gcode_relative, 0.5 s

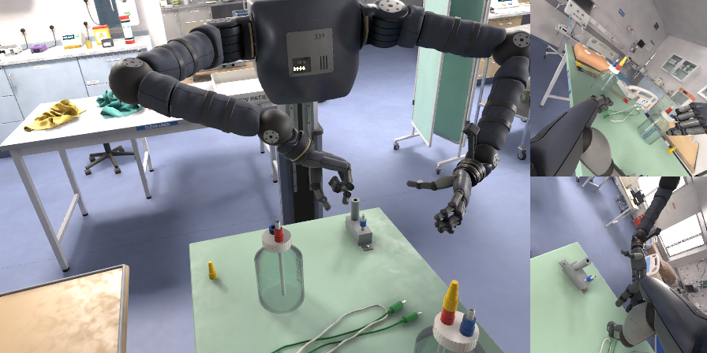R 461 -26 171, 31 12 -94, -22 97 5, 16, tips 15 25 124, 15 68 125, 7 44 73, -10 41 66, -21 40 58. L 463 170 141, -7 -96 -26, -100 7 0, 96, tips 15 30 112, 21 -124 112, 4 -124 114, -13 -125 110, -29 -120 89. Base. Camera 1173 -233 652, -87 7 -48, 12 99 -8

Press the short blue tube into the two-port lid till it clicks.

T1 G91 G1 X-53.8 Y78.2 Z-63.3 A-0.9 B0.4 C12.5 S15.6
T1 M100 (ring) 0.0 -1.0 0.1
T1 M100 (little) -0.4 -0.9 0.6
